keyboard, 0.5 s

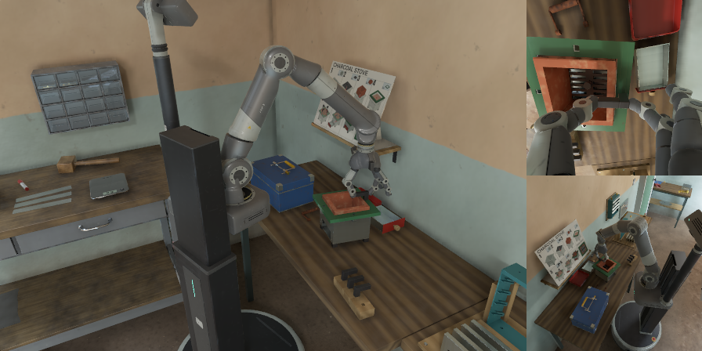R 350 740 1313, 0 100 1, 98 0 20, 48, tips 0 -38 176, 30 95 176, 0 34 178, -30 95 176. Base. Camera 931, -2 45 90, 100 5 0

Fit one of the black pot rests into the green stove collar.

> f2 s1 x14 thumb 0 -13 3 middle 0 20 6
